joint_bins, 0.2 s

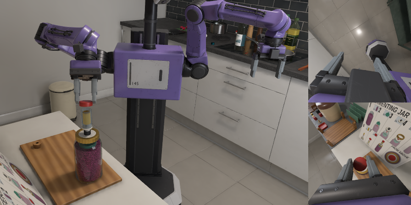R joints 136 43 64 92 75 74 20, 636 -193 302, 67 10 -74, 14 -99 0, 40. L joints 167 -14 -56 99 51 -103 -24, 343 475 314, 0 0 -100, 0 -100 0, 94. Torso joints 629. Base. Camera 1463 -9 687, -91 3 -42, 1 100 6

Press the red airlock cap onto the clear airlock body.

126 129 127 130 125 124 132 83 128 128 128 128 128 128 128 255 128 128 128 128
